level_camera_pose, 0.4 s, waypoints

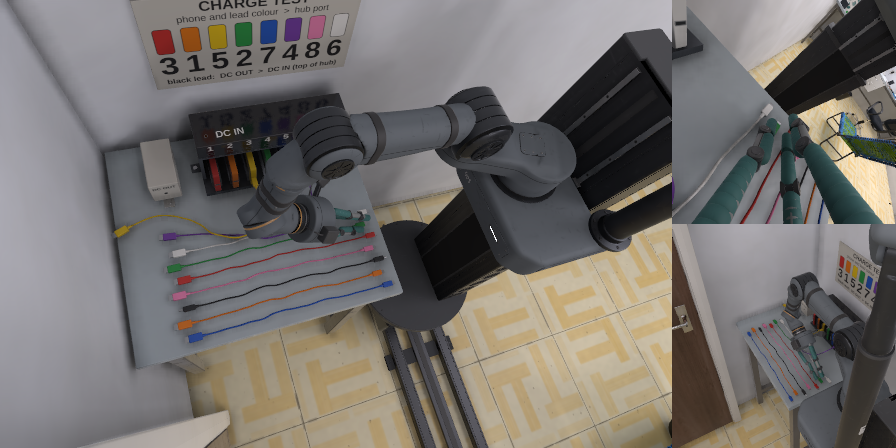R 217 925 403, 78 57 26, 54 -82 19, 23. Base. Camera 960, 16 91 39, 99 -17 0
R554731351578557526554418519023 B500500500

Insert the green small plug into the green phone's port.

R553734351577558526554418519023
